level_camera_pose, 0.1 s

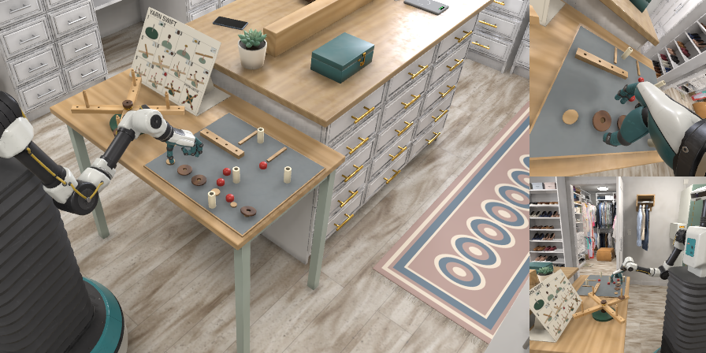R -248 1204 1373, 0 100 0, 88 0 48, 72, tips 15 3 124, 24 91 126, 6 90 125, -10 41 66, -21 39 59. Base. Camera 2088, 1 69 73, 100 -2 0
R438801593500600500588500548072t500500500i500500500m500500500r500500500l500500500 B500500500

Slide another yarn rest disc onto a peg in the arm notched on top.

R437808593500600500587500549063t500505500i500496500m500495500r500500499l501500499
